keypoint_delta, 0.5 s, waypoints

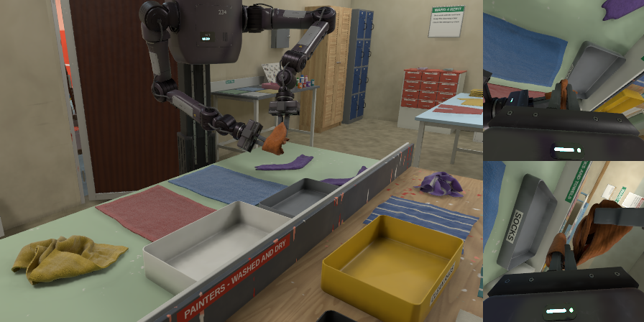R 112 369 1290, 83 27 -48, 44 -85 29, 4. L 156 339 1361, -7 92 -38, 91 -10 -41, 9. Base. Camera 562, 0 31 95, 100 0 0

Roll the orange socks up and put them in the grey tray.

R499501500503506507499492492 L517515506467487477476483474
